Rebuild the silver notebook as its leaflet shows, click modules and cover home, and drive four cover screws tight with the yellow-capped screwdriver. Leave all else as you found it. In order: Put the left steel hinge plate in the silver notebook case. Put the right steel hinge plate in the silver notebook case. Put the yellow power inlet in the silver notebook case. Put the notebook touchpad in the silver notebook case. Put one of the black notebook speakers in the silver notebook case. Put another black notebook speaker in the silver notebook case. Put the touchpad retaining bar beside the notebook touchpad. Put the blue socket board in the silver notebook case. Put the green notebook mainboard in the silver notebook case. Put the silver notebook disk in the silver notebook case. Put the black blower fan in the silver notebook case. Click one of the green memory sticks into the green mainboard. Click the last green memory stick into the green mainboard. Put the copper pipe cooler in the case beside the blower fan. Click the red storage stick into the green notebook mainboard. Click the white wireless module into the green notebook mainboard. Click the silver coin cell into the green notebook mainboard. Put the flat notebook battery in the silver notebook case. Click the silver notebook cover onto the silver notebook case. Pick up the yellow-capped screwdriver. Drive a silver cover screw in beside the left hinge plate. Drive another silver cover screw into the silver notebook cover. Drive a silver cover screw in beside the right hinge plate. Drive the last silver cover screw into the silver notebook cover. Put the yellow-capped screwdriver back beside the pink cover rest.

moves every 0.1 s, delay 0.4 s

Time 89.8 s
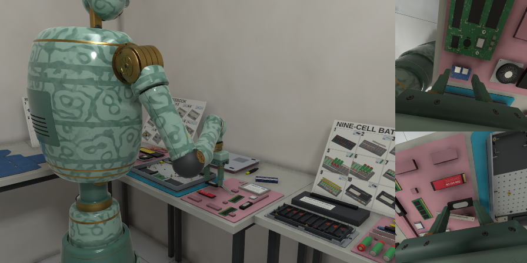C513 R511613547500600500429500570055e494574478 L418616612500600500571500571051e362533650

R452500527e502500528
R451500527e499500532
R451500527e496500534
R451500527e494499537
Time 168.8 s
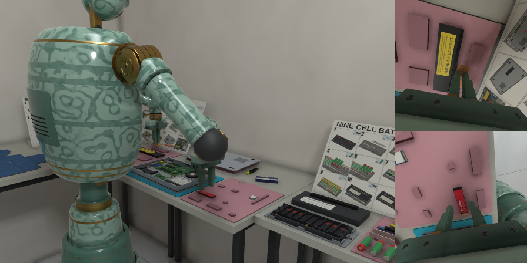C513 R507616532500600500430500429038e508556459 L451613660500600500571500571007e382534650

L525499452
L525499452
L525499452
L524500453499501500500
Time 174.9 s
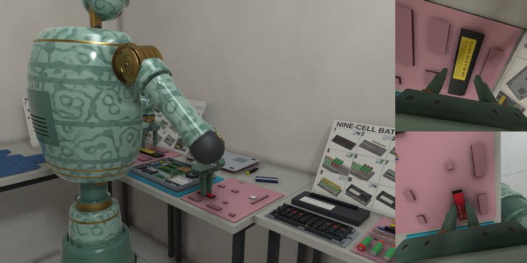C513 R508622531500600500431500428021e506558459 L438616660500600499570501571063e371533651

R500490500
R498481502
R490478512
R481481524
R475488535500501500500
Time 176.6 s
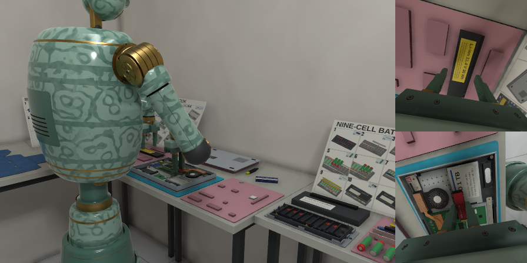C513 R477613574500600499429499429021e496572509 L438616660500600500570500571063e371534651

R490511512
R497508504
R499503500500500500500
hold
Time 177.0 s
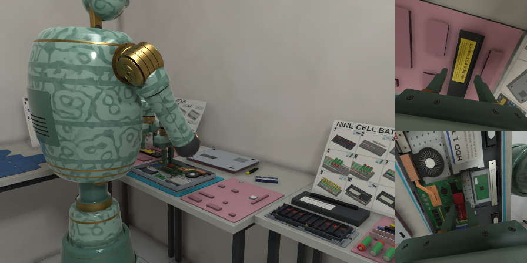C513 R465613590499600499429499430021e487572523 L438616660500600500570500571063e371533651

R500500499
hold
hold
hold
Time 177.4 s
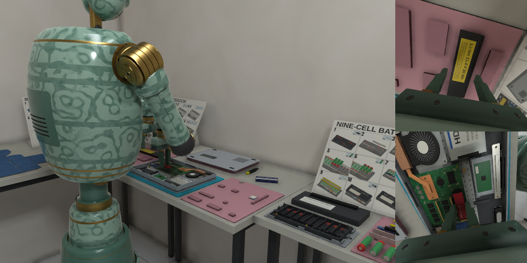C513 R464616591499600499429499430021e486572523 L438616660500600500570500571063e371534651

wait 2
R500504500
R501507501
R500508501
R500506500
R500505499
R500503499
hold
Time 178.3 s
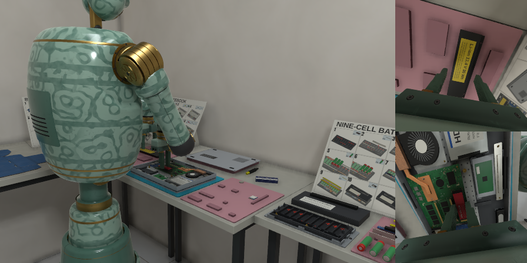C513 R464618592499600499429499430021e486572523 L438616660500600500570500571063e371534650

hold
hold
R500501500500500500510
R500501500500500500504
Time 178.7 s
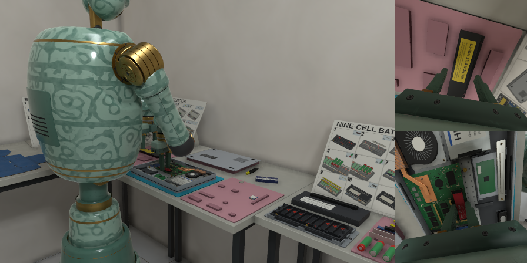C513 R464620592500600500429499430021e486572523 L438616660500600500570500571063e371533650

R500500499
R500498499
R500495499
R500493500
R500494500
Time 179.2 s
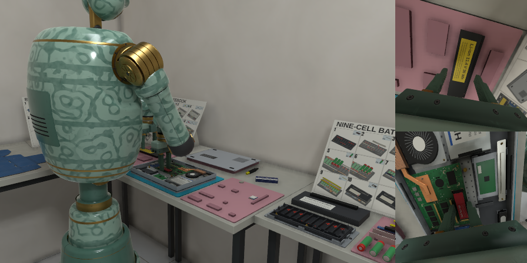C513 R464620592500600500429500430025e486572523 L438616660500600500570500571063e371534650

hold
hold
hold
R499500500501500500475
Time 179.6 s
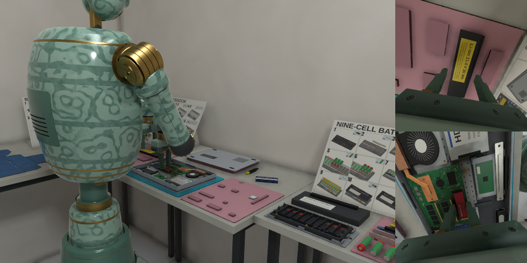C513 R464618592500600500429499430025e486572523 L438616660500600500570500571063e371534651

hold
R500500499
hold
hold
hold
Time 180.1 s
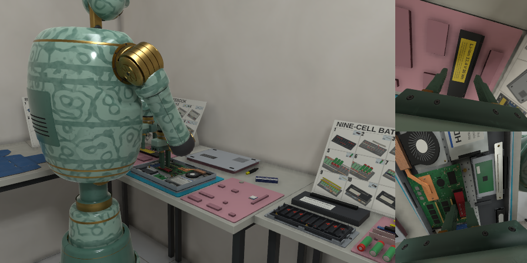C513 R464618592500600500429500430000e486572523 L438616660500600500570500571063e371534650

R500502500
R500505500
R500507499
R500507499
R500507499
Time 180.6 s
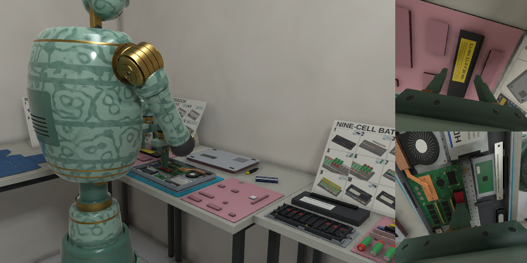C513 R464618592500600500429500430000e486572523 L438616660500600500570500571063e371533650

R500509499
R500510499499500500500
hold
hold
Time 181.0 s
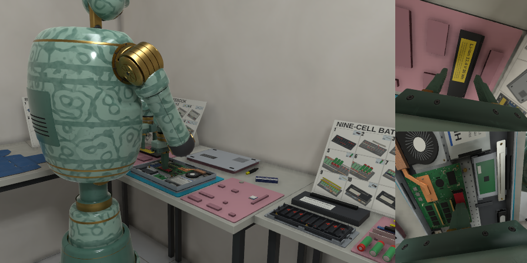C513 R464619592500600501429500430000e486572523 L438616660500600500570500571063e371533650

hold
R500498499
R501488498
R507478494500496500500
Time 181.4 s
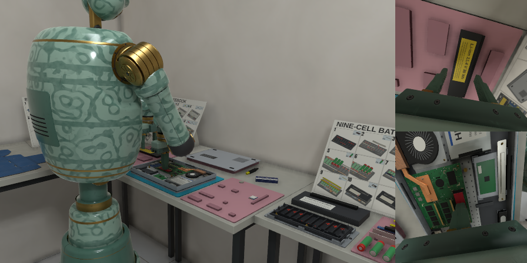C513 R464619592500600501429500430000e486572523 L438616660500600500570500571063e371534650

R516477487500491500510
R528486479500485500508
R538495472499480500500e526498470
R543499467499477500504e527497464
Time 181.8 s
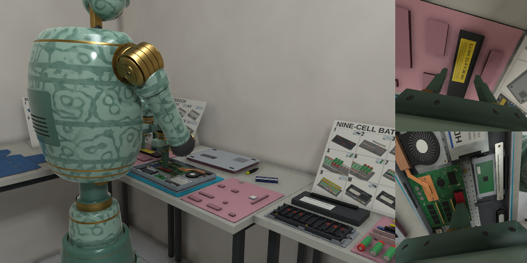C513 R466614590500600500432500427000e488572523 L438616660500600500570500571063e371534651

R545500466499476500508e527494461
R546500466500476500500e525492461
R546500465500476500504e523490460
R546500465499475500500e520488460
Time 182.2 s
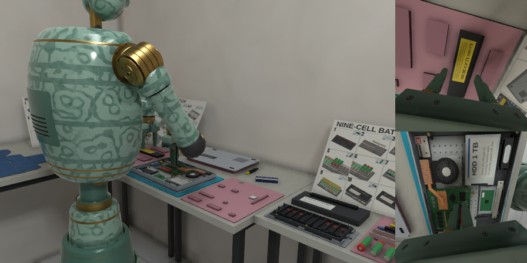C513 R482611578500600500456500410014e498570511 L438616660500600500570500571063e371534651

R546499465499475500505e517486462 L500499500
R545500465499475500500e515486463
R546500465500475499504e513484464
R545500466500476499500e511483466
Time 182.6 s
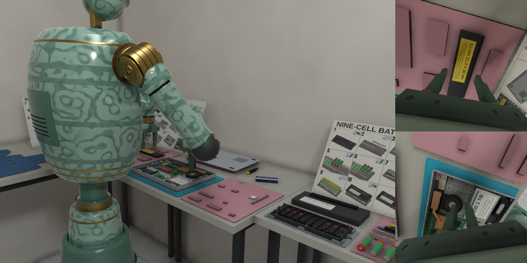C513 R499611565499600500485500401018e508566494 L438616660500600500570500571063e371533651

R546499466499476500504e509482469
R546499465499475500500e508483472
R545499466500475500504
R544500466500475500500
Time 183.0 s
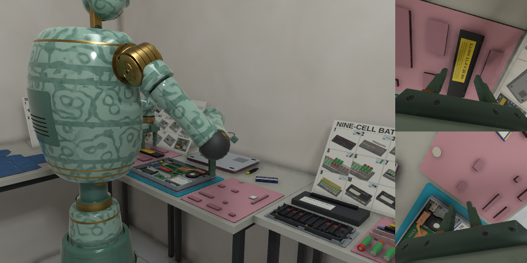C513 R521612549500600500525500403031e513560478 L438616660500600500570500571063e371533651

R542500468500477500503
R535503473500480499500
R526507480500484499500
R515513488499491500500
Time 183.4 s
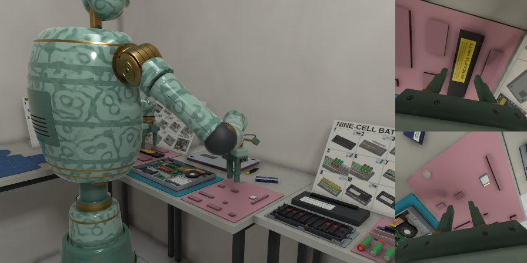C513 R537612536499600500554500416035e516552467 L438616660500600500570500571063e371534651

R507516494
R502511498500499499500
R500504500
hold
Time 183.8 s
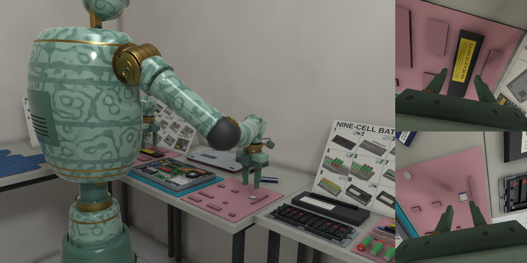C513 R549616527499600500572500431038e517549464 L438616660500600500570500571063e371534651

hold
hold
hold
R500499500
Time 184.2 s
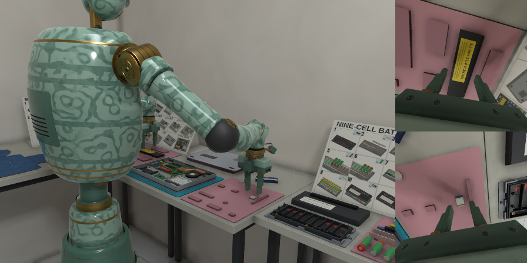C513 R550618527500600500572500431038e516551464 L438616660500600500570500571063e371534651

hold
hold
R500500500
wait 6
R500508501500500500488
R501515503e494511508
R500516502
R500511500
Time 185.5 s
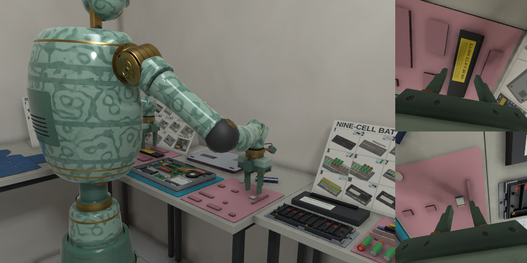C513 R550618527500600500572500431038e516551464 L438616660500600500570500571063e371534651

R500506499
hold
R499500500
R499500500500500500474
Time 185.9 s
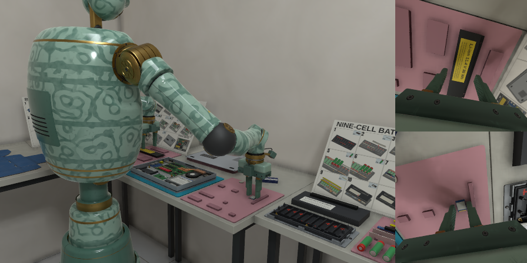C513 R550624528500600500572500431026e514554467 L438616660500600500570500571063e371533650

hold
hold
hold
hold
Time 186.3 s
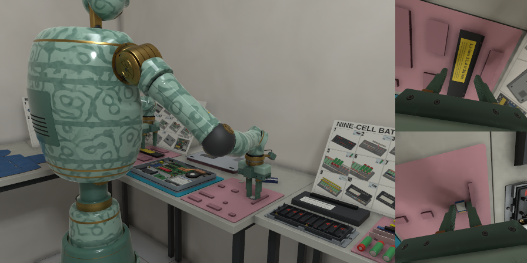C513 R550624528500600500572500431021e514554467 L438616660500600500570500571063e371533650

hold
R500491500
R499481501
R495473504500503500500
R489473508500507500500
R478483515500513500500
R469493522500520501500
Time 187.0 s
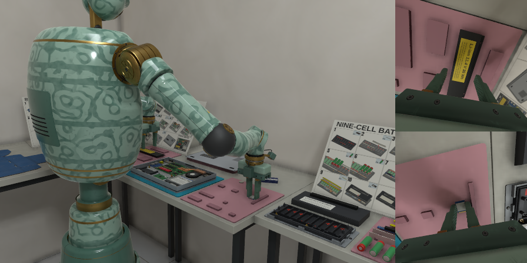C513 R550621528500600500572500431021e515553466 L438616660500600500570500571063e371533650

R462499528500525501500
R458500530500527500500
R456500531500527500500e492518522
R456500531501527500500e491519525
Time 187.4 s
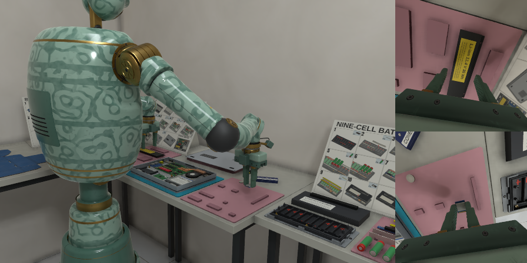C513 R543613533501600500562500421021e516552466 L438616660500600500570500571063e371533650

R457500531501527500500e491518527
R457500531500527500500e490517529
R456500530500527500500
R456499531500528500500
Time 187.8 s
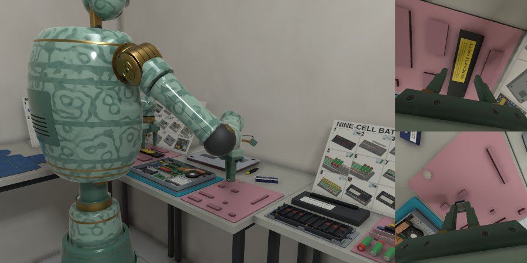C513 R526613546500600500528500404021e514559476 L438616660500600500570500571063e371533650

R456500531500528501500
R456500531501527501500e482513535
R456500530501527500500e478513535
R457499529500527500500e478511535
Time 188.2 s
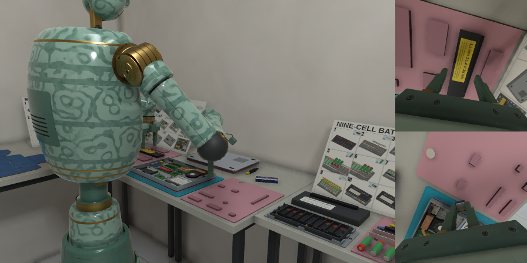C513 R508613559500600499488499401021e509565489 L438616660500600500570500571063e371533651

R461499527500526500500e479508532
R468501523500524500500
R479506515501515500500
R488510508
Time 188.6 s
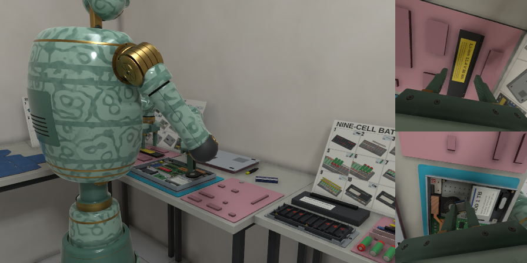C513 R489613572500600499451499413021e501570504 L438616660500600500570500571063e371534651

R495508502
R498503500500500500500
hold
R500500500
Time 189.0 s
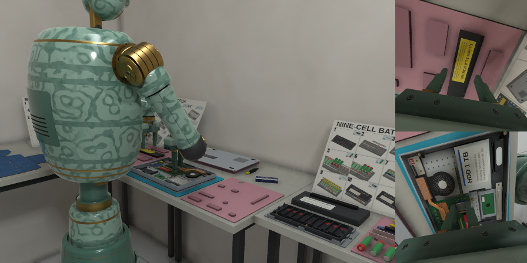C513 R478614581499600499429499430021e495572512 L438616660500600500570500571063e371533651

hold
hold
hold
hold
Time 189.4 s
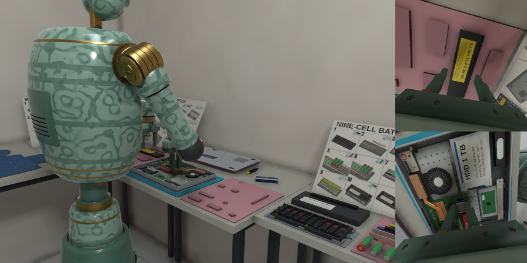C513 R477616581499600499429499430021e494573512 L438616660500600500570500571063e371533651

hold
R500503500500501500500
R499507500
R499508500
R500506499
R500505499
R500504500
hold
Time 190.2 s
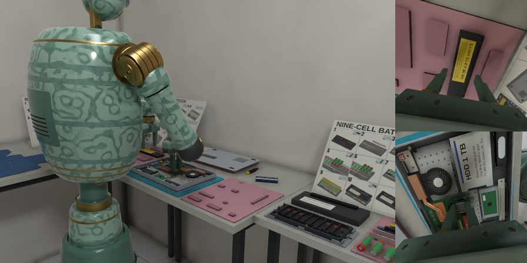C513 R477618581499600499428499430021e493573511 L438616660500600500570500571063e371534651

hold
hold
R500500500500500500510
R500500500500500500504
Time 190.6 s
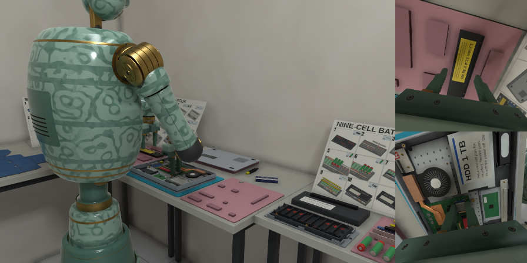C513 R477620581499600499428499430021e493573511 L438616660500600500570500571063e371533651

R500499500
R499496499
R499494500501500499500
R500493500
R500495500
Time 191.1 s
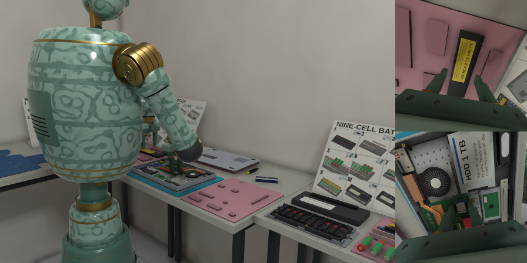C513 R477620581499600499428499430025e493573511 L438616660500600500570500571063e371534651

hold
hold
hold
R500500499500500500475
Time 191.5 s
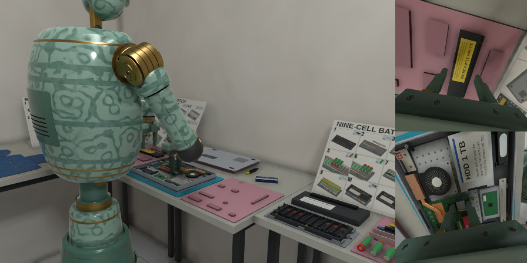C513 R477618581500600500428500430025e493573511 L438616660500600500570500571063e371533651

R501500498
hold
hold
R500503500
R500507500
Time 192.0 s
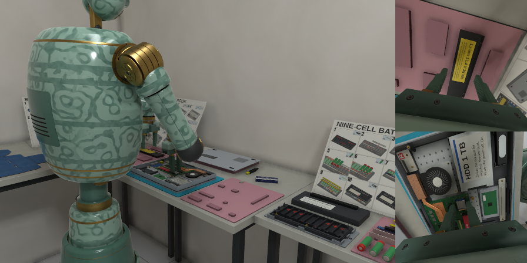C513 R477618581500600500428500430004e494573511 L438616660500600500570500571063e371533651

R500508500
R500507499
R500508499
R500509499
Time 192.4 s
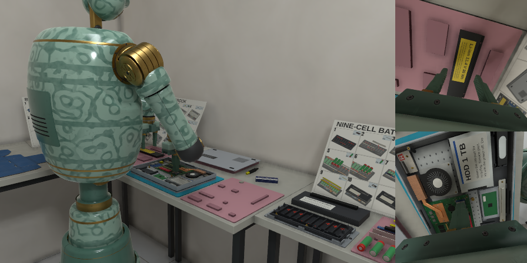C513 R477619581500600500428500430000e493573511 L438616660500600500570500571063e371533651

hold
hold
hold
R500499499
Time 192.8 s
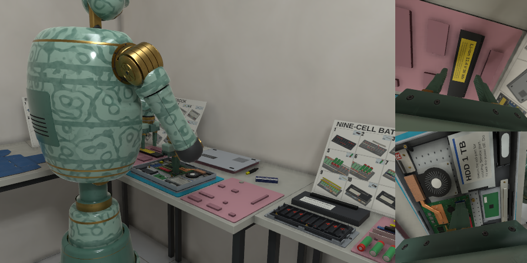C513 R477620581500600501428500430000e493573511 L438616660500600500570500571063e371533650

R501489499500501500500
R505480499500504500500
R511477497500508500510
R520485495500519500507e507497496
R528494494500530500500e506498491
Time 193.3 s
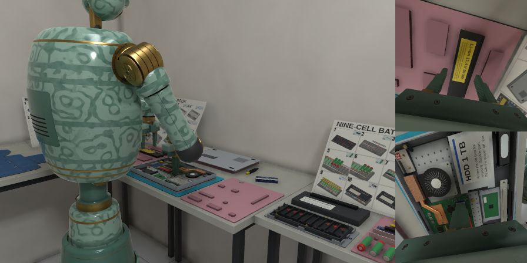C513 R477618581500600500428500431000e494573511 L438616660500600500570500571063e371534651

R533499493500536500505e508498489
R536500491500537500509e509497488
R536500491500537500500e509497489
R536499491500537500504e509497490
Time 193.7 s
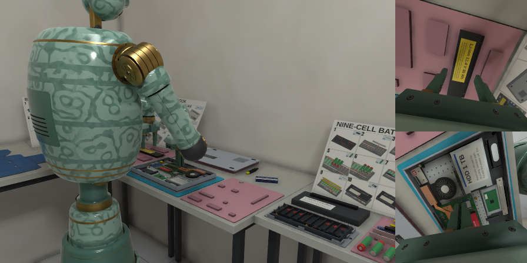C513 R485612579500600500412500452004e497572509 L438616660500600500570500571063e371533651

R537499491500537500500e508497491
R537500491500536499505
R537500492500536499500
R536499492501537499504
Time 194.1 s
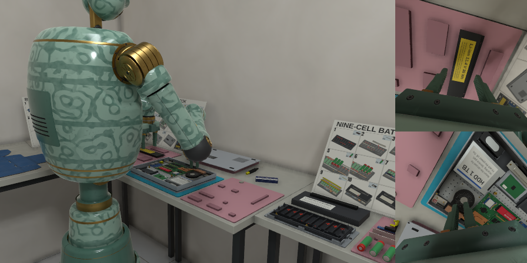C513 R500612576500600500400500505017e501570504 L438616660500600500570500571063e371534651

R536499491501537499500
R537499491500537500504
R537500491500537500500
R537500492500537499504e504496501
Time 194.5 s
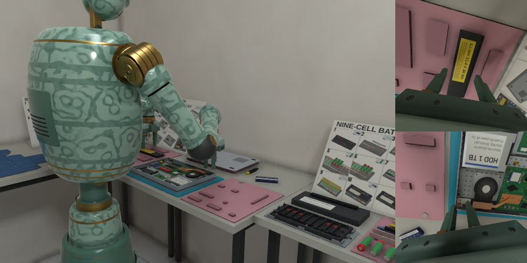C513 R516612572500600500417500556026e504568501 L438616660500600500570500571063e371533651

R535499492501536499500
R532500492501534499500
R526503493500528499500
R519507495500520500500
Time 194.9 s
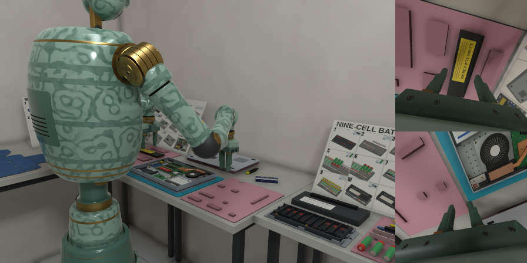C513 R532612568500600500458500591034e507566501 L438616660500600500570500571063e371533651

R511512498500511500500
R505516498500503499503
R501511499
hold
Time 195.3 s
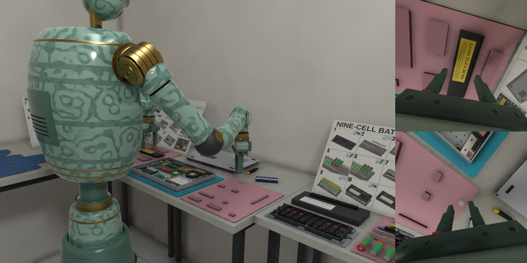C513 R544614566499600500501500600034e509565502 L438616660500600500570500571063e371533650

hold
hold
hold
hold
